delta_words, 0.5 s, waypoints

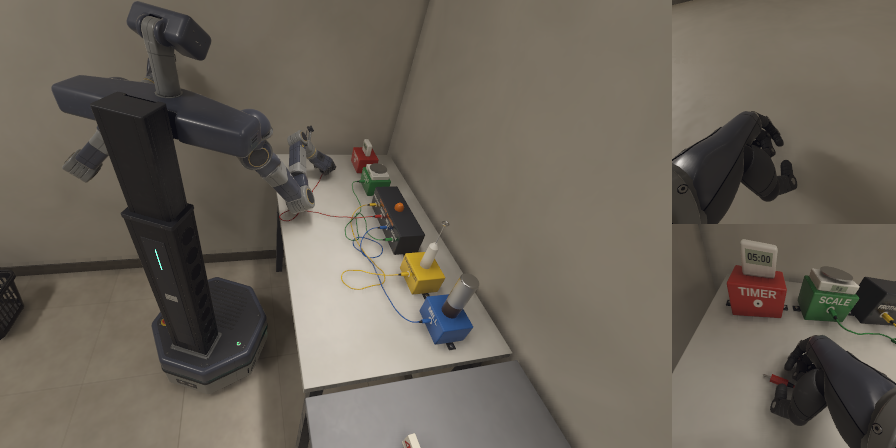R 61 859 1337, 8 90 42, 98 0 -20, 12, tips 17 28 106, 17 67 108, 6 43 74, -10 40 66, -22 39 60. L -579 487 1392, 23 17 96, -4 99 -17, 12, tips 17 -28 107, 17 -67 108, 6 -43 74, -10 -40 66, -22 -39 59. Base. Camera 872, 9 66 74, 99 -14 0

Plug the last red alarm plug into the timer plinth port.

R down 18 away 4 cw 1 close 1t500500500i500500500m500501500r500500500l500500500 L right 0 close 1t499500500i500501499m500500500r500500500l500500500 B500500500
